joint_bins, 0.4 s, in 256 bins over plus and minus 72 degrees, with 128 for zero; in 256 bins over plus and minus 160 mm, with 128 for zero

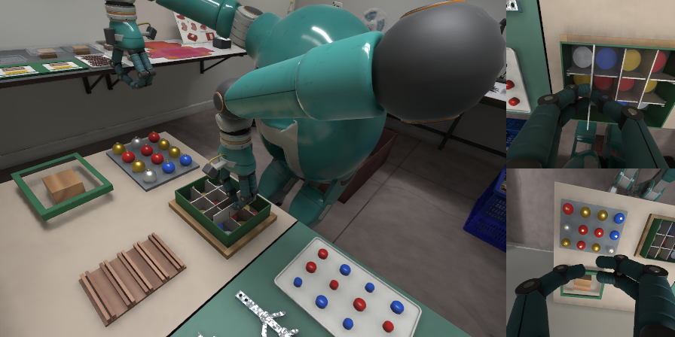R joints 116 75 -74 114 108 -93 -48, 445 -193 239, 0 0 -100, -41 91 0, 13, tips 0 -15 130, 12 15 130, -12 15 130. L joints 118 63 -102 133 -89 69 14, 343 147 78, -5 6 -100, 21 -98 -7, 0, tips 0 7 146, 12 -7 146, -12 -7 146. Torso joints 416. Base. Camera 601 502 478, -52 -63 -58, -81 58 10

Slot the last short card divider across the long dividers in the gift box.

128 128 128 128 128 128 128 26 128 128 128 128 128 128 128 128 128 124 123 123 128 115 125 136 0 128 128 128 128 128 128 128 128 128 129 128 128 128
